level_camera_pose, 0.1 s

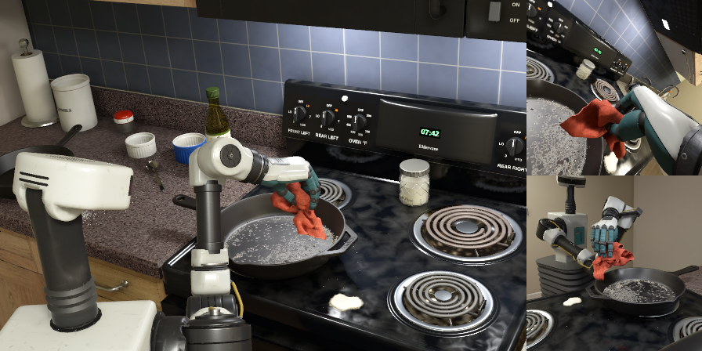R 21 715 1263, 33 94 12, 87 -35 35, 3, tips 16 34 125, 22 51 126, 4 53 126, -13 48 122, -27 49 110. Camera 1801, -4 46 89, 100 9 0
R505679566533594512587465535003t500500500i500500500m500500500r500500500l500500500

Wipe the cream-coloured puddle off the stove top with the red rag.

R512679553539591514584459536000t502518493i498490497m500495497r500499500
